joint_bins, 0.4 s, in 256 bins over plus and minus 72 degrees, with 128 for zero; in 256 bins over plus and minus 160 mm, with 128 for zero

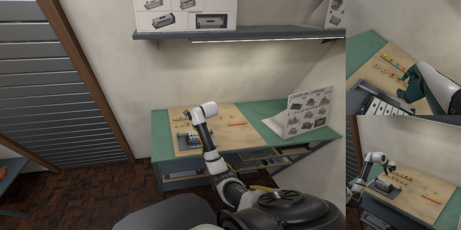R joints 19 14 106 7 -87 13, 520 -319 118, 3 0 -100, 98 -20 3, 14, tips 15 26 124, 15 67 125, 6 44 74, -10 40 66, -21 39 60. Torso joints 398. Base. Camera 75 -30 665, 69 -22 -69, -31 -95 0

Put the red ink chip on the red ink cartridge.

140 121 92 124 151 121 38 128 128 128 128 128 128 128 128 128 128 128 128 128 128 128 128 128 128 128
